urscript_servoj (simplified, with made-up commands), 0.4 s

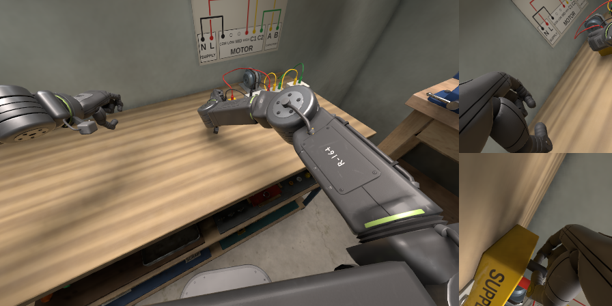R joints 93 -1 -130 53 -152 59 -145, 754 -86 49, 56 -78 -28, 81 58 -1, 1, tips 10 30 88, 15 50 92, 6 37 52, -8 36 47, -18 35 43. L joints 126 73 -120 126 53 -43 57, 531 240 165, 38 -10 -92, -89 24 -39, 14, tips 14 -21 90, 15 -58 92, 5 -37 63, -8 -33 55, -18 -33 50. Torso joints 583. Base. Head -8 50. Camera 128 -7 449, 64 -9 -77, -14 -99 0
right: servoj([1.6196, -0.0235, -2.2620, 0.9211, -2.6574, 1.0315, -2.5231])
right: rq_move(251)
right: set_thumb([0.010, 0.030, 0.088])
right: set_index([0.015, 0.050, 0.092])
right: set_middle([0.006, 0.037, 0.052])
right: set_ring([-0.008, 0.036, 0.047])
right: set_little([-0.018, 0.035, 0.043])
left: servoj([2.1938, 1.2667, -2.0993, 2.1978, 0.9330, -0.7569, 1.0031])
left: rq_move(212)
left: set_thumb([0.014, -0.021, 0.090])
left: set_index([0.015, -0.058, 0.092])
left: set_middle([0.005, -0.037, 0.063])
left: set_ring([-0.008, -0.033, 0.055])
left: set_little([-0.018, -0.033, 0.050])
set_torso([0.583])
set_base([0.000, 0.000, 0.0000])
set_head([-0.1384, 0.8722])

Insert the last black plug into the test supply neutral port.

right: servoj([1.6548, -0.0039, -2.2335, 0.9501, -2.6058, 1.0273, -2.5471])
right: rq_move(235)
right: set_thumb([0.010, 0.025, 0.088])
right: set_index([0.014, 0.053, 0.092])
right: set_middle([0.006, 0.038, 0.052])
right: set_ring([-0.009, 0.036, 0.047])
left: servoj([2.1974, 1.2736, -2.0988, 2.2038, 0.9343, -0.7591, 1.0004])
left: set_little([-0.018, -0.033, 0.049])
set_base([0.000, 0.000, -0.0001])
